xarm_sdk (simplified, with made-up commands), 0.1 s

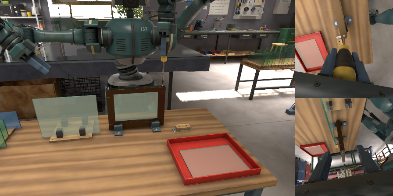R 391 -377 1076, -9 65 -76, -99 -14 0, 53. L 393 105 1129, 1 -1 -100, -89 45 -1, 29. Base. Camera 1179 -112 1279, -90 17 -41, 18 98 1
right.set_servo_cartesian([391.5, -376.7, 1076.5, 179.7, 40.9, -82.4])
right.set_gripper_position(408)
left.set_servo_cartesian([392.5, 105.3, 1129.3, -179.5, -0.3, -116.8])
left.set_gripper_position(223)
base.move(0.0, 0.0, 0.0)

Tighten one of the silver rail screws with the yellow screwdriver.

right.set_servo_cartesian([391.4, -376.5, 1076.7, 179.7, 40.9, -82.4])
left.set_servo_cartesian([392.2, 105.4, 1129.9, -179.5, -0.2, -116.9])
left.set_gripper_position(9)
base.move(-0.1, 0.1, 0.0)
